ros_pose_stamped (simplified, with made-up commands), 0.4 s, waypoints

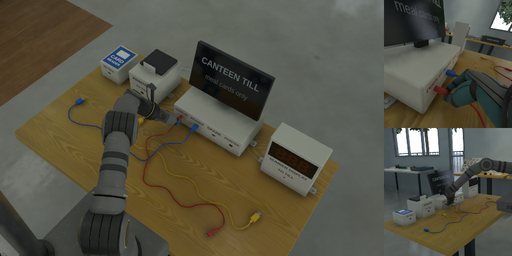R 592 187 789, 56 -1 -83, -1 -100 0, 0, tips 7 39 102, 13 47 106, 5 37 55. Base. Camera -124 -334 1913, 51 32 -80, 58 -82 4
pose: {position: {x: 0.5919, y: 0.1870, z: 0.7885}, orientation: {x: 0.956, y: -0.005, z: 0.295, w: 0.001}}
gripper: {position: 0.0000}
thumb: {thumb_x: 0.0074, thumb_y: 0.0394, thumb_z: 0.1017}
index: {index_x: 0.0134, index_y: 0.0471, index_z: 0.1056}
middle: {middle_x: 0.0054, middle_y: 0.0369, middle_z: 0.0551}
base: {forward: 0.0000, left: 0.0000, turn_left: 0.000}

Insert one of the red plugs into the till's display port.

pose: {position: {x: 0.5946, y: 0.1839, z: 0.7908}, orientation: {x: 0.954, y: 0.000, z: 0.301, w: -0.001}}
thumb: {thumb_x: 0.0154, thumb_y: 0.0568, thumb_z: 0.0932}
index: {index_x: 0.0181, index_y: 0.0226, index_z: 0.0934}
middle: {middle_x: 0.0055, middle_y: 0.0379, middle_z: 0.0530}
base: {forward: 0.0004, left: 0.0001, turn_left: 0.000}
